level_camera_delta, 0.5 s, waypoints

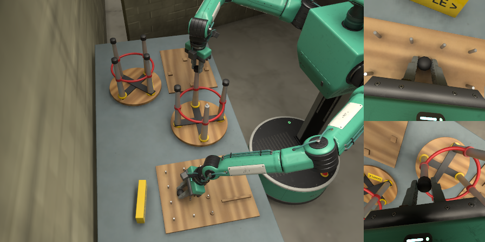R 70 906 1013, 1 100 0, 72 -1 -70, 28. L -2 1155 534, -57 82 -10, -18 0 98, 28. Base. Camera 1172, 0 79 62, 100 0 0

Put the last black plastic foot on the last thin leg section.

R500502500500500500472 L531350603500513500472 B500500500
